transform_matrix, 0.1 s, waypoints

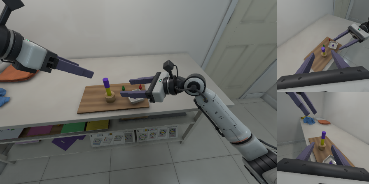R 509 57 141, 32 87 -37, 94 -35 -1, 75. L 479 211 249, 58 -38 -72, -55 -83 0, 75. Camera 151 2 471, 71 2 -70, 3 -100 0
right matrix: 0.143 0.936 0.323 0.509 0.347 -0.353 0.869 0.057 0.927 -0.012 -0.375 0.141; gripper: 0.075
left matrix: 0.601 -0.555 0.575 0.479 -0.403 -0.832 -0.381 0.211 0.690 -0.003 -0.724 0.249; gripper: 0.075

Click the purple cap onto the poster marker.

done
